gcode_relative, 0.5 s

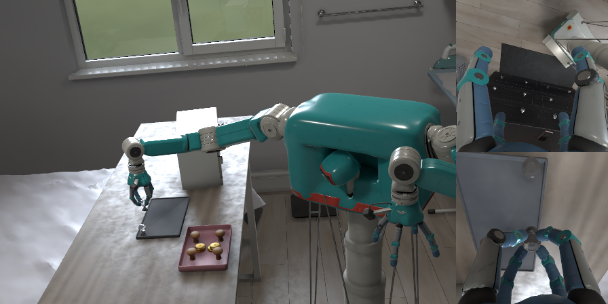R 258 -751 94, 0 0 -100, -18 -98 0, 21, tips 0 -17 122, 17 0 123, 0 17 123, -18 0 122. L 372 256 273, -1 2 -100, 0 -100 -2, 126, tips 0 73 123, 73 0 123, 0 -73 123, -73 0 123. Base. Camera 1484 622 1065, -72 -56 -41, -57 81 -11

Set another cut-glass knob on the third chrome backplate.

T1 G91 G1 X-65.4 Y0.9 Z55.0 A-6.8 B-4.5 C8.4 S6.4
